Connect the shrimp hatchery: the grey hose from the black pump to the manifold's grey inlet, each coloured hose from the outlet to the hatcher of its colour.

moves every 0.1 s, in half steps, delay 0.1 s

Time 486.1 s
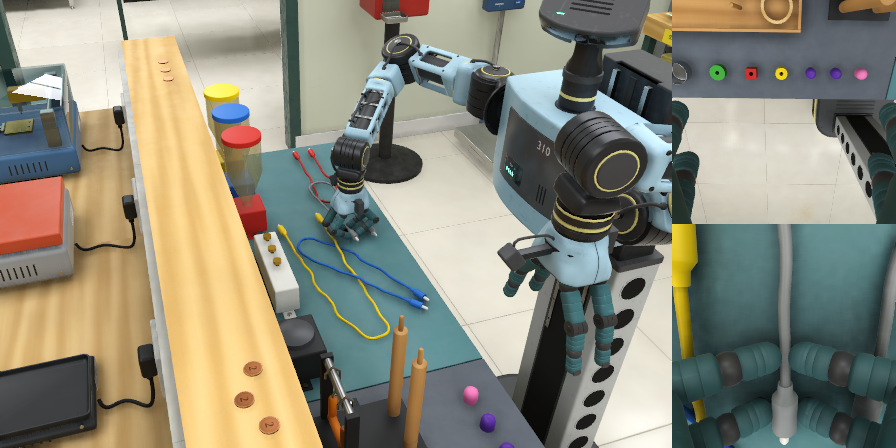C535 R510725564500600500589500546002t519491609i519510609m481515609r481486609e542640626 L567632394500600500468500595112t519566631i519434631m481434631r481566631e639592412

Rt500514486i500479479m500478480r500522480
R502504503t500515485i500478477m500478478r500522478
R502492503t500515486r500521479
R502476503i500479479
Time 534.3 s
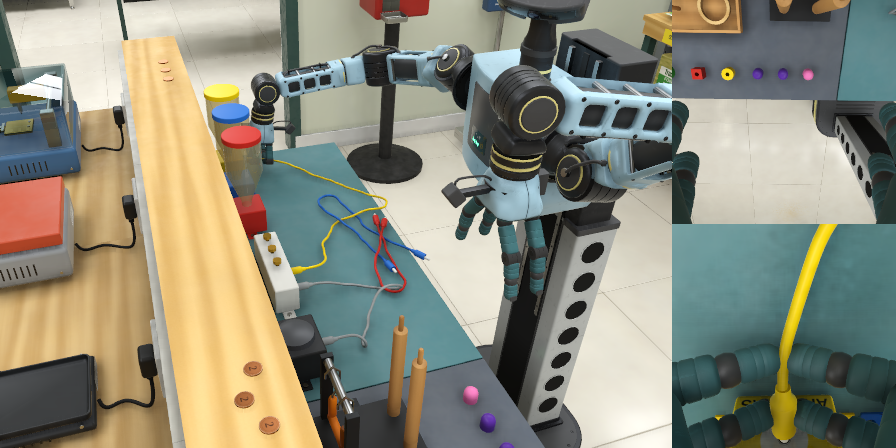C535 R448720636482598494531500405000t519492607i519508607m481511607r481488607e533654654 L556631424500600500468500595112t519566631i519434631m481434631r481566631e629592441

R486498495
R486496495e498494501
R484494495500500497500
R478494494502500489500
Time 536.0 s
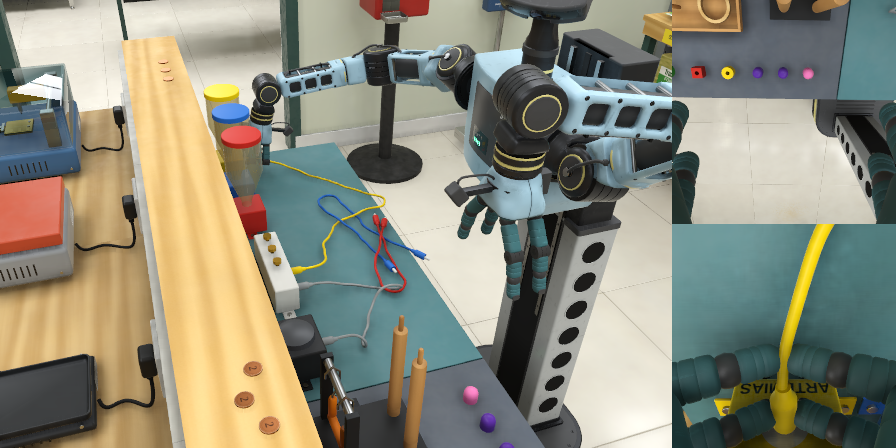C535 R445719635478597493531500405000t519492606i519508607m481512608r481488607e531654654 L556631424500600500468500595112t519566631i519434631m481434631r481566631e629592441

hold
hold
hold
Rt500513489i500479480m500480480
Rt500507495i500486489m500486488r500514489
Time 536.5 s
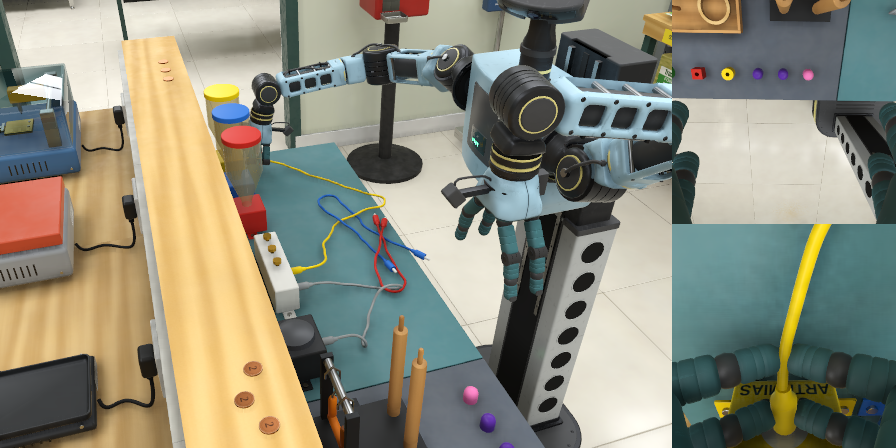C535 R446719635479598493531500405000t519492606i519508607m481512608r481488607e532654654 L556631424500600500468500595112t519566631i519434631m481434631r481566631e629592441

Rt500493502i500503500m500501499r500498500
R506500501500500500500t500482505i500517505m500514504r500486505
Rt499481505i500521505m500516504r500484505
Rm500516504r500484505
Rt500495501i500509501m500507501r500493501
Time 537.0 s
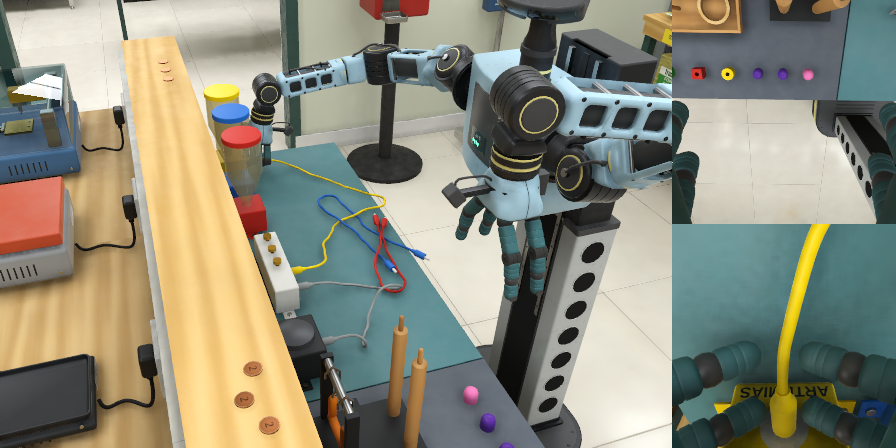C535 R446719636479598493531500405032t518475611i519523611m481524611r481476611e532654654 L556631424500600500468500595112t519566631i519434631m481434631r481566631e629592441

Ri500502500r500498500
hold
hold
R504496499
R511480502
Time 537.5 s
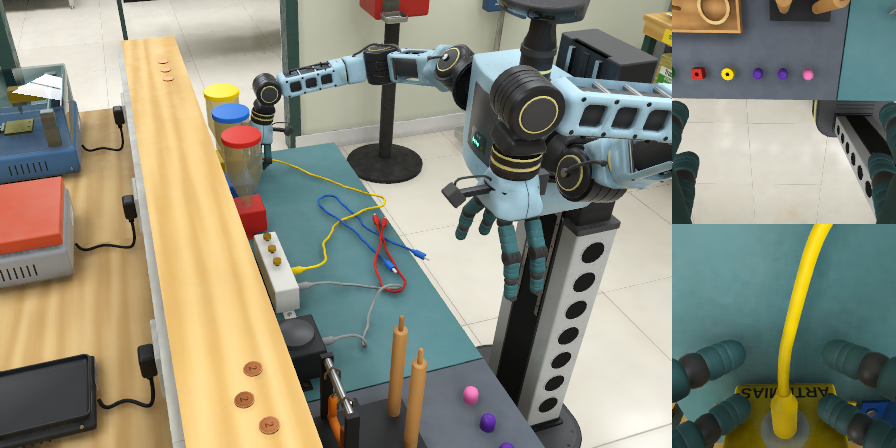C535 R446719636479598493531500405038t519473612i519527612m481527612r481472612e532654654 L556631424500600500468500595112t519566631i519434631m481434631r481566631e629592441

R520460500500502500500
R542438490499512498500
R566428472500524497500
R594438442501546494500
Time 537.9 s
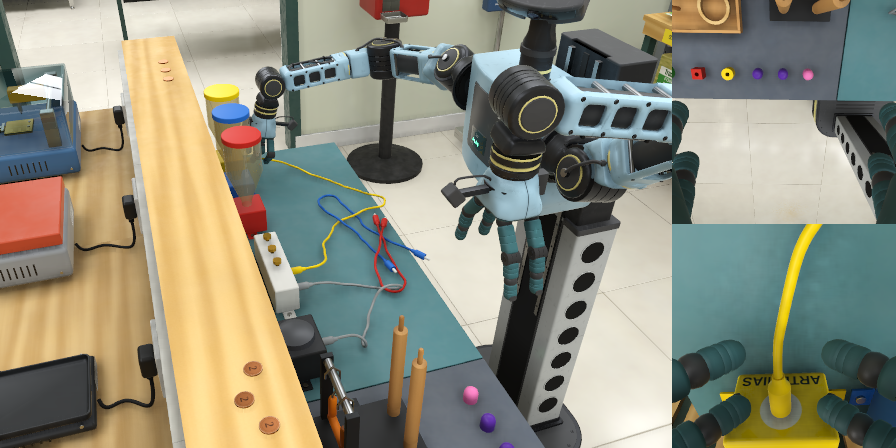C535 R453711634479598495524500403038t519473612i519527612m481527612r481472612e536649658 L556631424500600500468500595112t519566631i519434631m481434631r481566631e629592441

R616454411500562490500
R628470390499576488500
R633480380498582487500
R633488377496584488500
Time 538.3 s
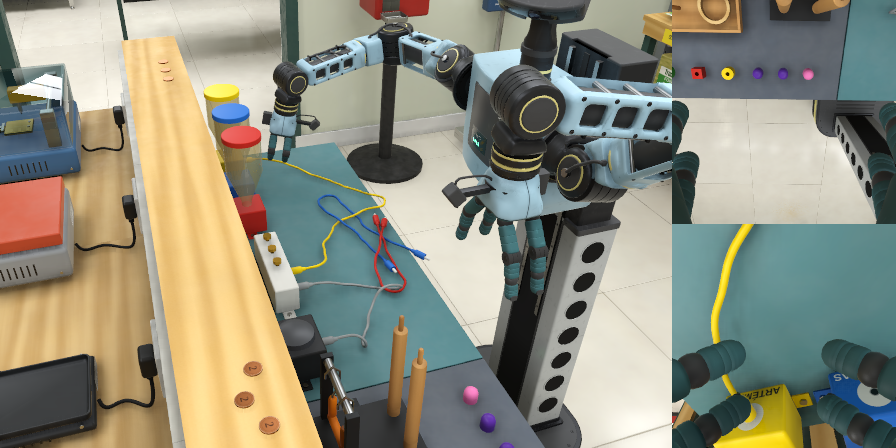C535 R469706620483599502491500400038t519473612i519527612m481527612r481472612e541642662 L556631424500600500468500595112t519566631i519434631m481434631r481566631e629592441

R633494377496586488500
R631500378495586489500
R630504376493586487500
R629510378492586489500
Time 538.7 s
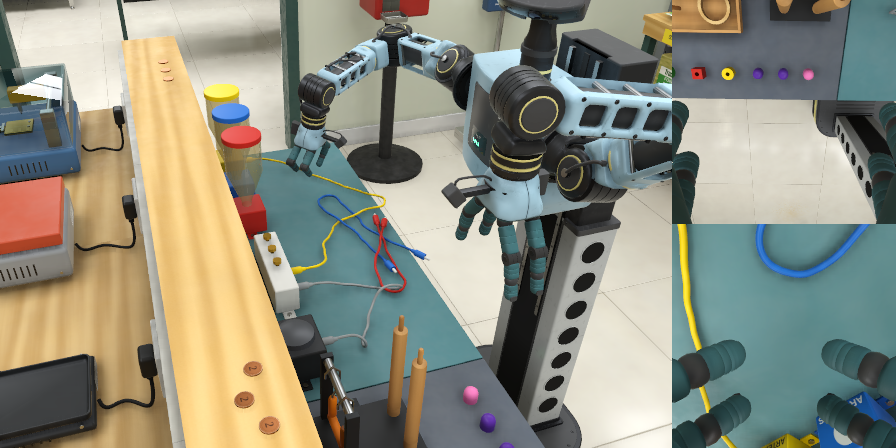C535 R489706602490599506448500414038t519473612i519527612m481527612r481472612e539646660 L556631424500600500468500595112t519566631i519434631m481434631r481566631e629592441

R627514379490586490500
R624518381491586491500e455570451
R622520382490584493500e457580440
R614522391490578493500e462580436
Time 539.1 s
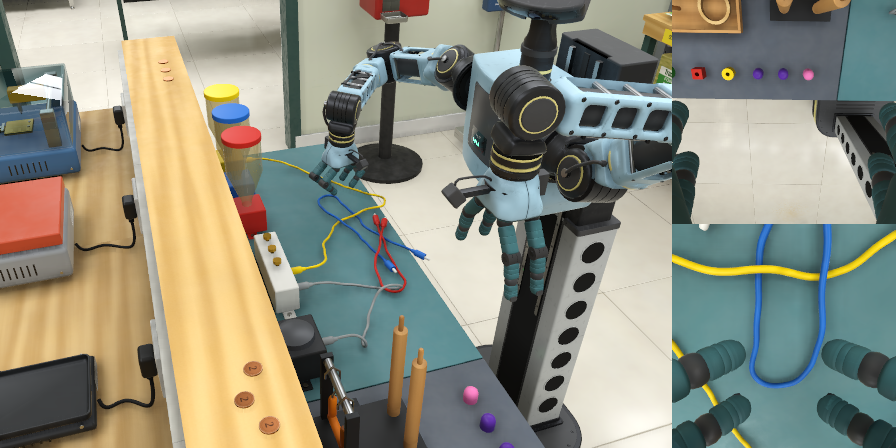C535 R508708583497600505416500446038t519473612i519527612m481527612r481472612e533656654 L556631424500600500468500595112t519566631i519434631m481434631r481566631e629592441

R602522402489570495500
R583518423492556496500
R562512443493544497500
R539506465
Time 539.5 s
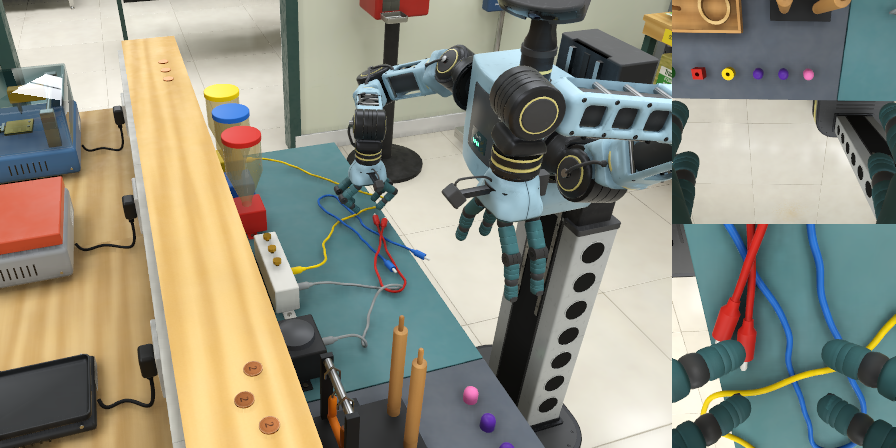C535 R523712569500600501402500479038t519473612i519527612m481527612r481472612e529667644 L556631423500600500468500595112t519566631i519434631m481434631r481566631e629592441

hold
R510502493497506500500
hold
hold
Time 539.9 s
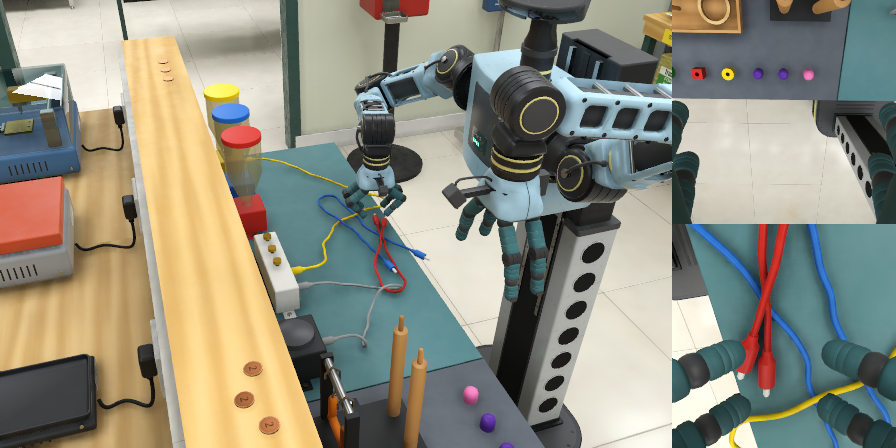C535 R524712567500600500402500483038t519473612i519527612m481527612r481472612e528670642 L556631423500600500468500595112t519566631i519434631m481434631r481566631e629592441

hold
R505512511492498499500t500504497i500496497m500496497r500503497
R508524519483494497500t500510497i500491497m500491497r500509497
R512536526474492494500t500502500i500499500m500499500r500501500
R513540528468492493500t500505497i500491495m500491495r500509495
